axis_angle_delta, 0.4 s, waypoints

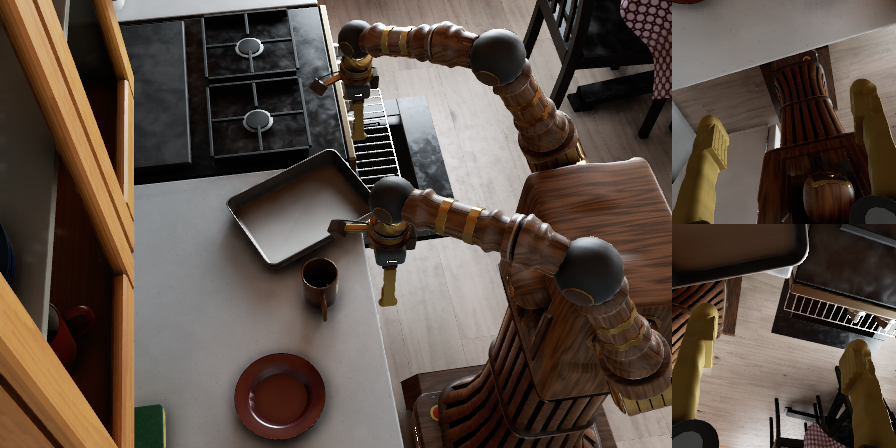R 411 -433 1071, 0 0 -100, 0 -100 0, 100. L 432 4 1153, 2 -1 -100, -2 -100 1, 100. Camera 615 692 2330, -8 -56 -83, -99 14 0

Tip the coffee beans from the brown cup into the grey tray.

right position: 0.0 -5.1 0.0; rotation: -0.41 -0.91 0.01 0.1
left position: 2.4 -1.3 -2.1; rotation: -0.40 -0.57 -0.72 28.9
